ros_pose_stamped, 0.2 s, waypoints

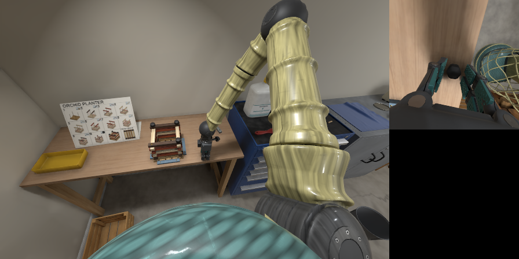R 545 -328 26, 0 0 -100, -90 43 0, 43. Base. Head -27 46. Camera 122 -38 781, 62 -32 -72, -45 -89 0
pose: {position: {x: 0.5451, y: -0.3275, z: 0.0259}, orientation: {x: 0.535, y: -0.845, z: -0.002, w: 0.001}}
gripper: {position: 0.0426}
base: {forward: 0.0000, left: 0.0000, turn_left: 0.000}
head: {pan: -0.472, tilt: 0.803}

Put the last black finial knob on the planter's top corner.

pose: {position: {x: 0.5448, y: -0.3275, z: 0.0256}, orientation: {x: 0.535, y: -0.845, z: -0.002, w: 0.001}}
base: {forward: -0.0002, left: 0.0000, turn_left: 0.000}
